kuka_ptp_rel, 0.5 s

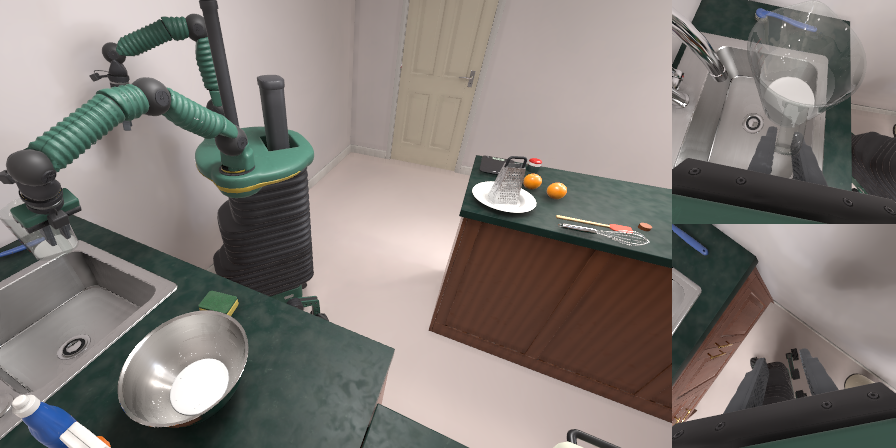R joints 28 -4 30 113 2 60 1, 429 -190 1237, 18 0 -98, 1 -100 0, 45. L joints 39 44 -4 65 34 76 -104, 555 444 1163, 31 -38 -87, -79 -61 -1, 22. Torso joints 755. Base. Camera 137 1298 1672, -32 -74 -60, -92 39 1

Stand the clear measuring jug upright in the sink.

R: PTP_REL {A1 0.78, A2 0.19, A3 -1.15, A4 0.20, A5 0.74, A6 -0.32, A7 -2.21}
L: PTP_REL {A1 -0.98, A2 -1.64, A3 -0.03, A4 2.12, A5 -0.23, A6 -1.15, A7 0.42}
L: GRIP(0.0)
SET_base({forward 0.1, left -0.1, turn_left -0.17})
